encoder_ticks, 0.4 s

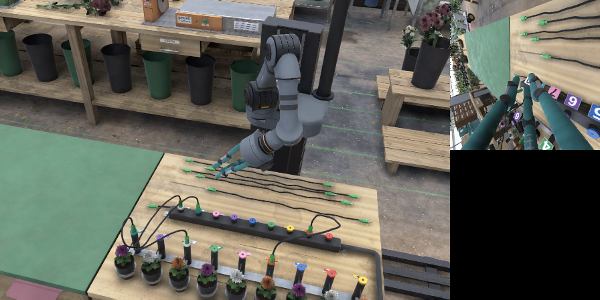R joints 8 -42 25 130 -67 70 -1, 477 -76 953, 9 -71 -70, -78 39 -49, 26. Torso joints 734. Base. Camera 1415 286 1861, -73 -27 -63, -36 93 2
2140,1574,2336,3529,1284,2848,2034,26,734,0,0,2048

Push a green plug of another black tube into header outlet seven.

2098,1497,2562,3559,1256,2773,2195,26,734,0,0,2048
